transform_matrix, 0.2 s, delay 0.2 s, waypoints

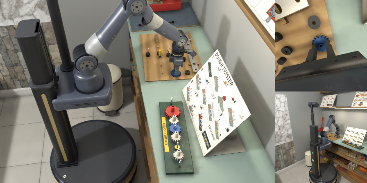R 544 69 32, 0 0 -100, -9 -100 0, 28. Base. Camera 192 -1176 1162, 7 70 -71, 99 -12 -2
matrix: 0.996 -0.090 -0.001 0.544 -0.090 -0.996 0.001 0.069 -0.001 0.000 -1.000 0.032; gripper: 0.028
base: 0.000 0.000 0.000

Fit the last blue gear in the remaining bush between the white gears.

matrix: 0.996 -0.090 0.000 0.544 -0.090 -0.996 0.000 0.069 0.000 0.000 -1.000 0.033; gripper: 0.010
